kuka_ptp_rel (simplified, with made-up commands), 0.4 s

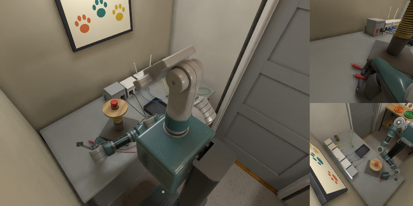R joints 39 -3 -82 79 -7 -97 144, 499 159 -1, 42 30 -86, 55 -83 -1, 5, tips 17 32 106, 18 60 108, 6 44 74, -10 40 66, -21 39 60. Torso joints 767. Base. Camera -122 278 961, 48 -49 -73, -70 -71 2

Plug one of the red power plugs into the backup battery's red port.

GRIP(0.0)
SET_thumb({thumb_x 0.0, thumb_y 4.9, thumb_z 0.1})
SET_index({index_x 0.6, index_y -6.1, index_z -0.7})
